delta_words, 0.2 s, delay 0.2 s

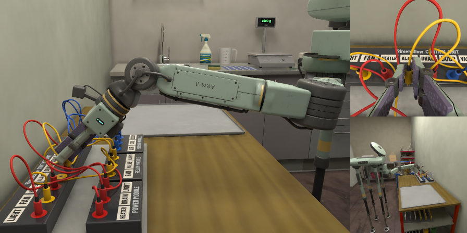R -240 259 628, -72 70 -7, -10 0 100, 13. Base. Camera 357, 0 27 96, 100 0 0

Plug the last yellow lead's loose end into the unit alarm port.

R left 39 down 11 near 3 tipaway 0 close 1 B500500500
